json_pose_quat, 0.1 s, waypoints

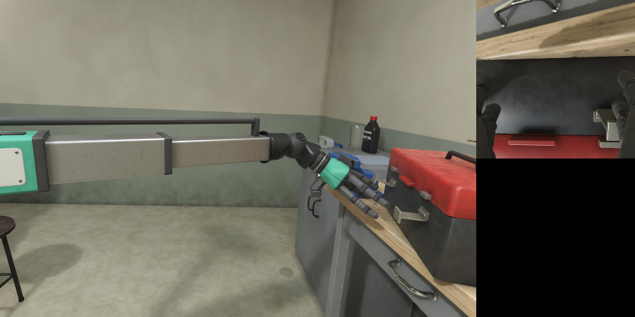R 348 -1017 64, -33 -81 -49, 93 -37 -1, 126, tips 18 -74 147, 18 74 147, -18 74 147, -18 -74 147. Camera -314 -613 308, 97 -7 -22, -6 -100 4
{"arm": {"position": [0.348, -1.017, 0.064], "rotation": [0.279, 0.712, 0.488, -0.421], "gripper": 0.126, "thumb": [0.018, -0.074, 0.147], "index": [0.018, 0.074, 0.147], "middle": [-0.018, 0.074, 0.147], "ring": [-0.018, -0.074, 0.147]}}

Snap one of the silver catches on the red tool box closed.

{"arm": {"position": [0.345, -1.029, 0.101], "rotation": [0.323, 0.673, 0.459, -0.481]}}
